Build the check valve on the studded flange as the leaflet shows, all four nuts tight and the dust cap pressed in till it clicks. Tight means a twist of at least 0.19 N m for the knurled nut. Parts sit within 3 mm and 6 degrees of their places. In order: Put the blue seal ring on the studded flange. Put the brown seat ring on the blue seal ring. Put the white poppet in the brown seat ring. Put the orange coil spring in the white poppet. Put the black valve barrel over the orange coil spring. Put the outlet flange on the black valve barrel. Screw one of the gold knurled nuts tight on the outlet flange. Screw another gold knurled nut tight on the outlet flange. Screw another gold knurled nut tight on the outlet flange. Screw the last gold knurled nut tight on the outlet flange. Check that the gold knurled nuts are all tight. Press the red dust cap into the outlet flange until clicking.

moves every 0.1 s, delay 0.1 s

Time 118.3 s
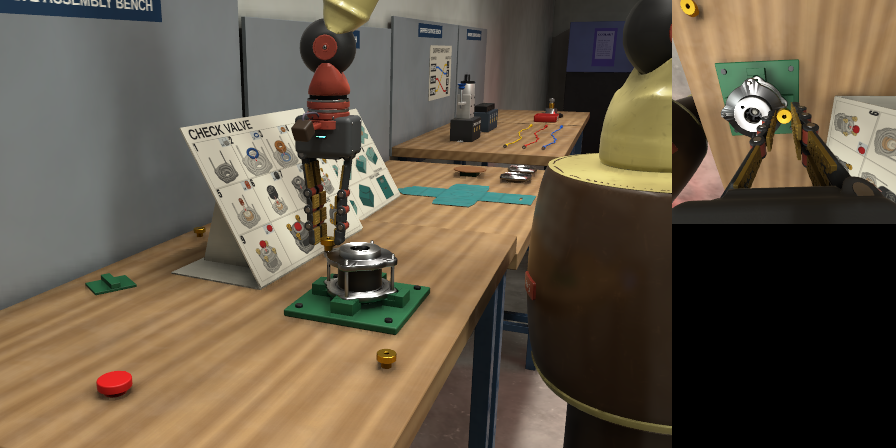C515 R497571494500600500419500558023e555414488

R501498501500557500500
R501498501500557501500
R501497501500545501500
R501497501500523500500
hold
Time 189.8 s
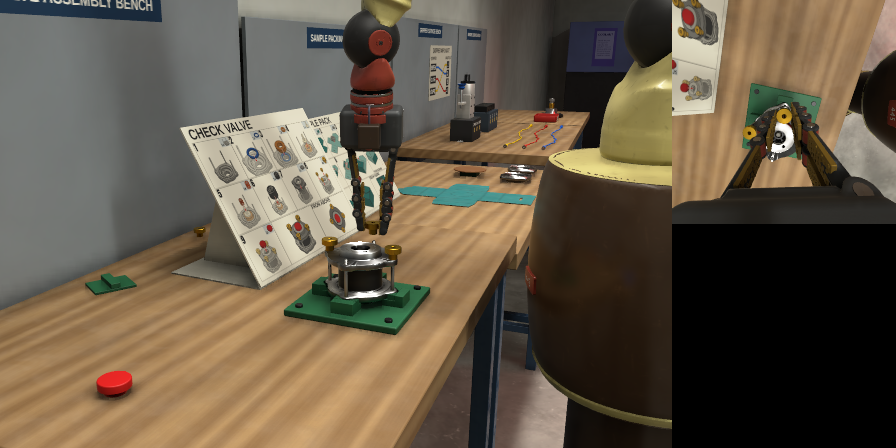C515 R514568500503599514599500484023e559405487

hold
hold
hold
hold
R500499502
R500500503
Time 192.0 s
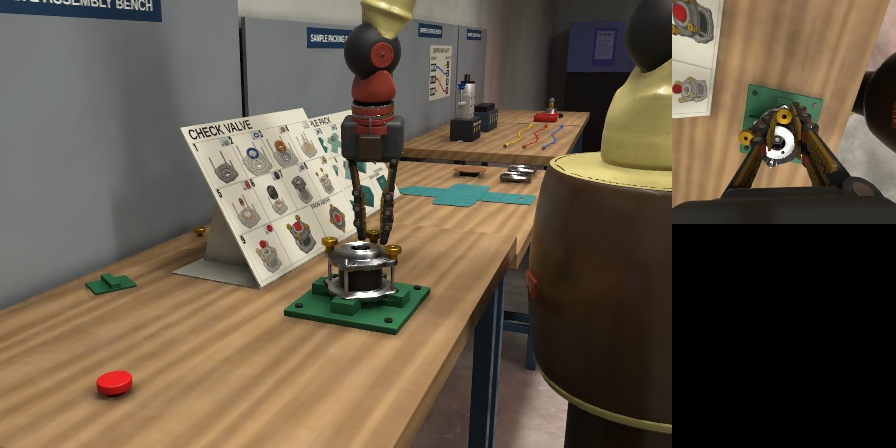C515 R514573500503599514599500484028e556409487

hold
hold
hold
R501496501499500500500
R501492501497500501500
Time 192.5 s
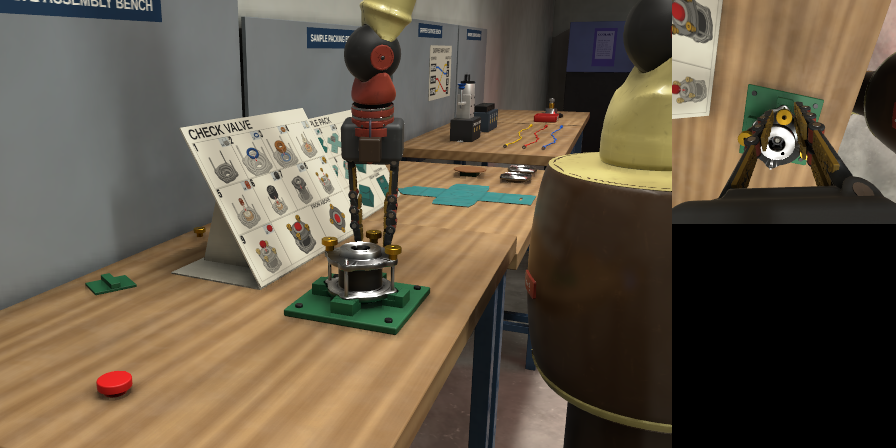C515 R515572500503599514599500484034e557408487

R501491502495500501500
R502495503492500501500
R501499503491500502500
R501501503493500502500
R501500502495490501500
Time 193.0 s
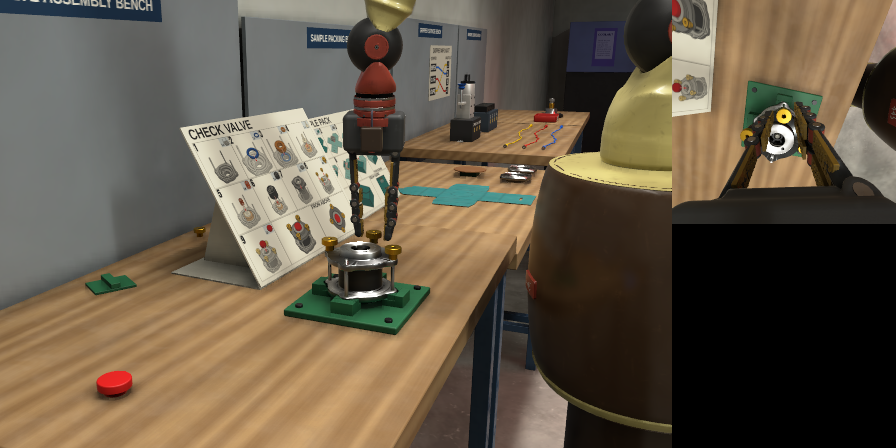C515 R515571501500600502599500484034e558406492

R501499500498472500500
R501499500500459500500
R501499500500455500500
R501499500500454500500
R501499501500454500500
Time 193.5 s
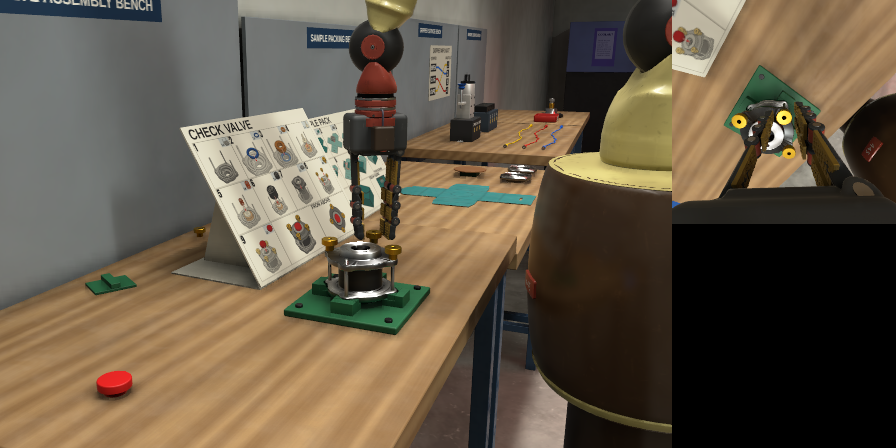C515 R515571501500600500591500541034e558407493

R501499501500454500500
R501499501500454500500
R501499500500464500466
R501498500500482500500
hold
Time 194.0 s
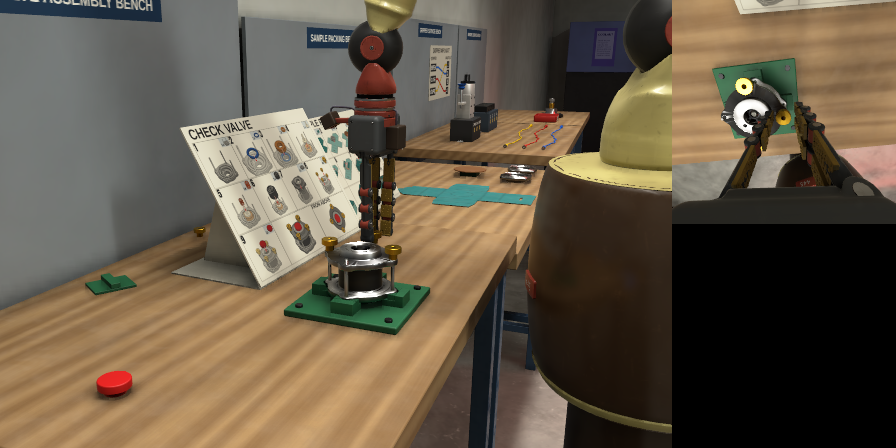C515 R515571501500600500540500592034e558407493

hold
hold
hold
hold
hold
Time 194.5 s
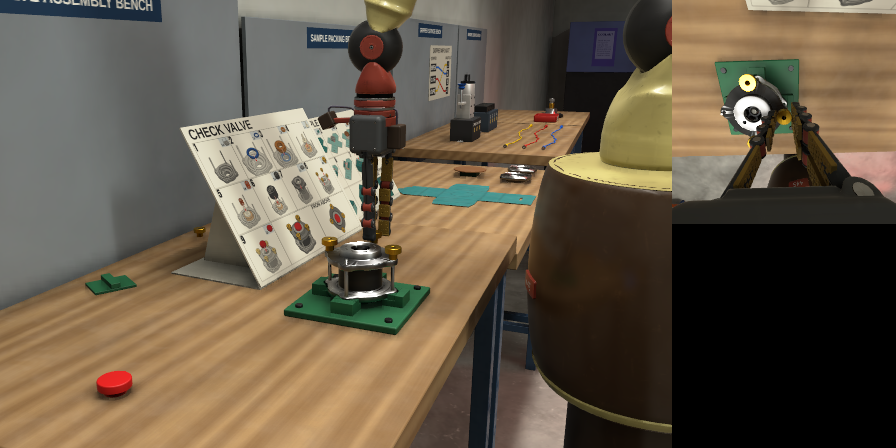C515 R515571501500600500539500592024e558407493

R502499501500513500500
R502499501500535500500
R502499501500551500500
R501499501500556500500
R501499501500557500500
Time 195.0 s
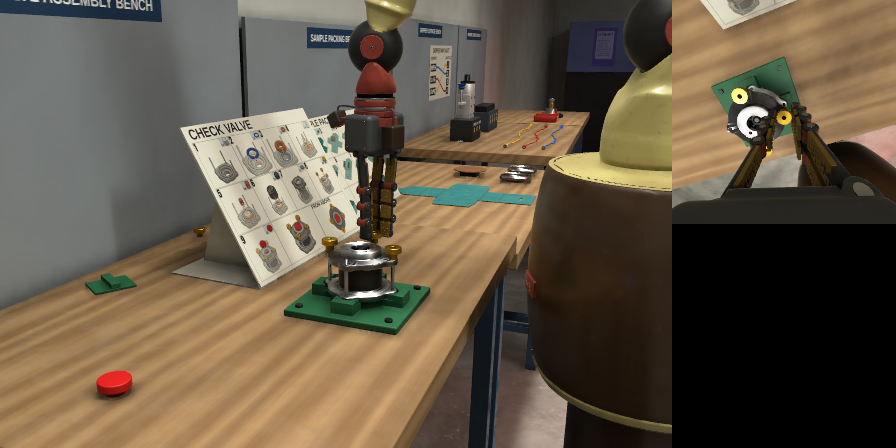C515 R515571501500600500580500560023e558407493

R501499500500557500500
R501499500500558501500
R501499500500558501500
R501499500500557500500
R500499500499557500500
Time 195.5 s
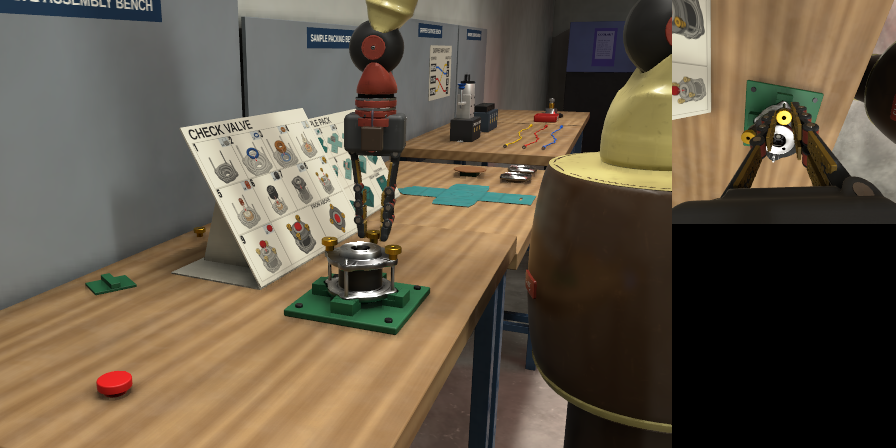C515 R515571501500600500588500452023e559407493

R500499501499557501500
R500499501500557501500
R500499501500558500500
R500499501500558500500
R500499501500558501500
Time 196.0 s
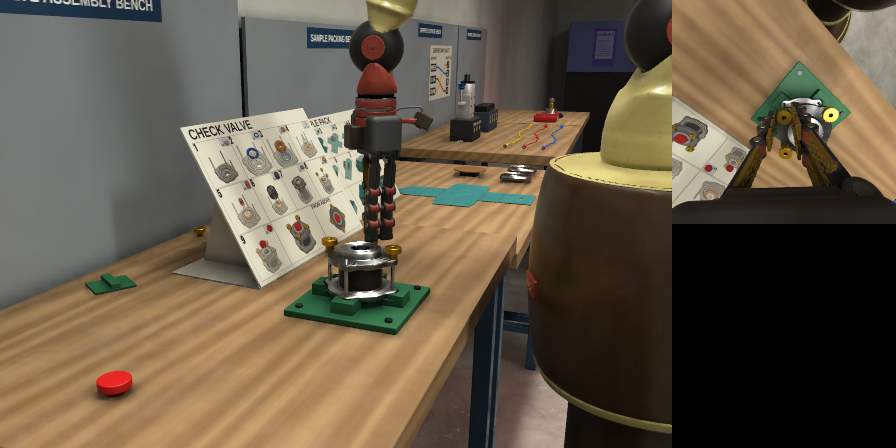C515 R515571501501600500503500400023e559407493

R500499501500557501500
R500499501500557501500
R500499501500557501500
R500499502500558501500
R500498502500558501500
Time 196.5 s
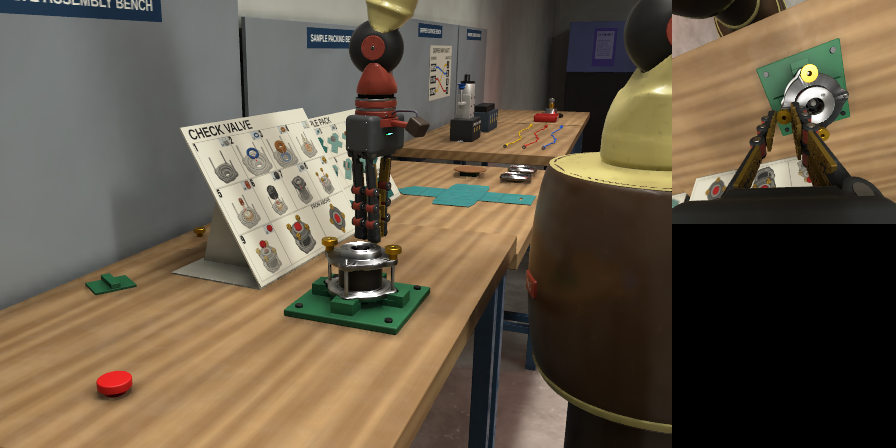C515 R515571501500600500421500438023e559407493

R500498502500558501500
R500498502500557501500
R500498502500557501500
R500498502500557501500
R501498502500558500500
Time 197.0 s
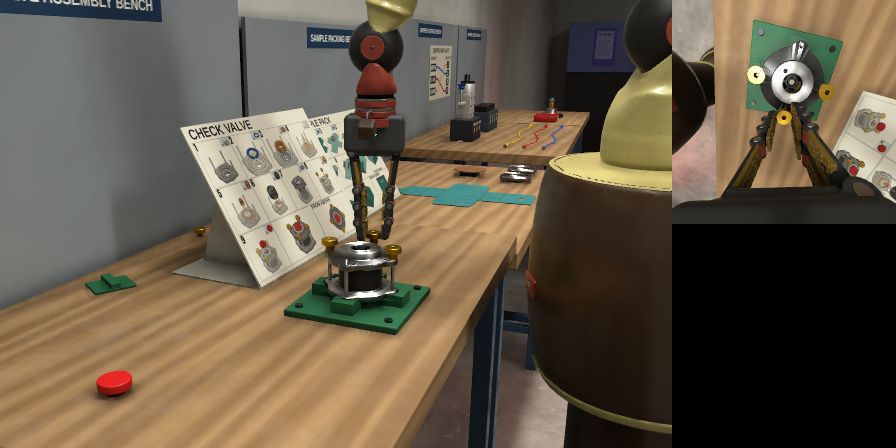C515 R515571501500600500411500546023e559407493

R501498502500558500500
R501498502500557500500
R501498502500557500500
R501498502500545500500
R501498502500523500500
